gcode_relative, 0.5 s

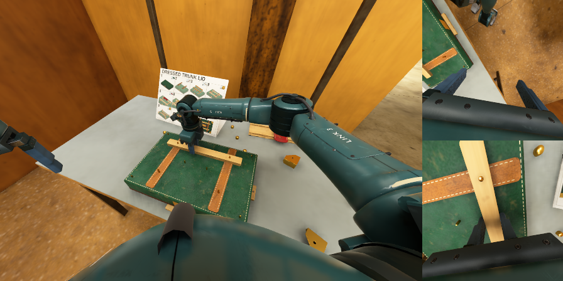R 528 -12 87, -1 -1 -100, 87 -49 0, 31. L 310 331 303, 1 0 -100, -34 94 0, 110. Base. Head -10 45. Camera 109 -14 547, 70 -12 -71, -17 -98 0

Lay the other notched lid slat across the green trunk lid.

T1 G91 G1 X0.0 Y0.1 Z-1.4 A0.1 B-0.1 C0.0 S44.3
